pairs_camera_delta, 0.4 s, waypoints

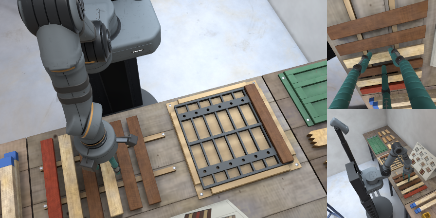R -165 161 889, 1 47 88, 73 60 -33, 60. Camera 918, -1 -47 -88

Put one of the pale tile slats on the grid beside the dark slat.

position x=-1 y=+12 z=+20 rotation rx=-0.1 ry=-0.2 rz=+0.2
